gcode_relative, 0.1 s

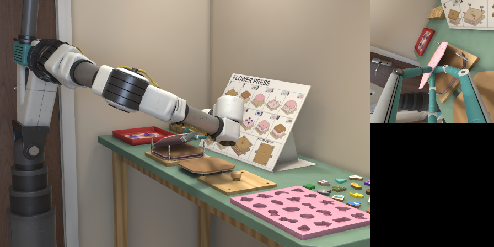R 459 -274 94, 1 91 -42, 0 -42 -91, 0, tips 0 -6 199, 5 4 199, -4 4 199. Base. Camera -489 -1997 518, 47 86 -19, 88 -48 0

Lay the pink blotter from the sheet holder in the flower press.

G91 G1 X-0.3 Y-0.1 Z-5.9 A0.0 B0.0 C0.0 S10.2
